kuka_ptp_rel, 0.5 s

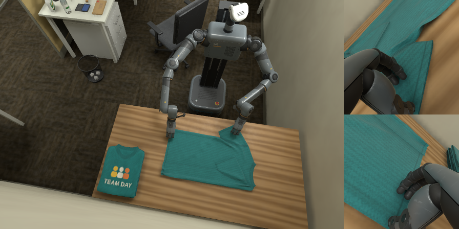R joints 65 48 -76 41 -92 35 -172, 756 -298 20, 1 0 -100, 100 -1 1, 44, tips 17 17 124, 26 77 125, 6 77 125, -15 77 121. L joints 33 47 -44 97 36 -57 35, 642 185 20, 0 0 -100, -97 26 0, 43, tips 17 -17 123, 26 -76 124, 6 -77 125, -15 -77 121. Torso joints 584. Base. Camera 1287 -211 1557, -41 -7 -91, -16 99 0

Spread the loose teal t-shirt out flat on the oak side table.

R: PTP_REL {A1 -0.71, A2 -1.28, A3 0.37, A4 -1.90, A5 0.63, A6 -0.83, A7 -1.36}
L: PTP_REL {A1 0.03, A2 -0.73, A3 -0.44, A4 -1.29, A5 -0.36, A6 0.75, A7 -0.22}
L: GRIP(43.3)
